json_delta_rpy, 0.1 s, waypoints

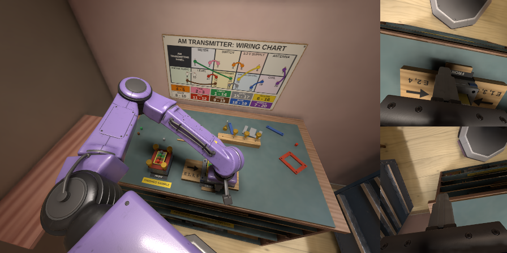R 370 -340 201, 0 0 -100, -42 91 0, 0. L 360 87 58, 0 0 -100, -41 91 0, 0. Base. Head 36 48. Camera 114 46 663, 54 39 -74, 58 -81 0

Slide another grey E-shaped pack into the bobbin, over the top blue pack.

{"right": {"position": {"x": -0.2, "y": -0.1, "z": 0.0}, "rotation": {"roll": -0.2, "pitch": 0.3, "yaw": 0.5}}, "left": {"position": {"x": 2.5, "y": 1.0, "z": -0.1}}, "base": {"forward": 0.0, "left": 0.0, "turn_left": -0.1}, "head": {"pan": -0.8, "tilt": -0.2}}
